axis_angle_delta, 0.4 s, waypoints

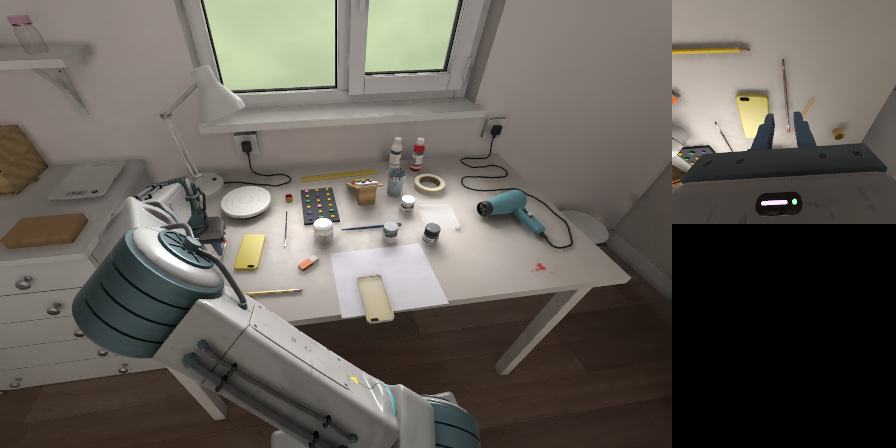R 581 346 848, 25 -2 -97, 5 100 0, 27. Base. Head -11 42. Camera 6 134 1421, 72 -14 -67, -20 -98 0

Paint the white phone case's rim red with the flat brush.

position: -0.1 0.0 0.0
base: 7.6 0.0 0.0
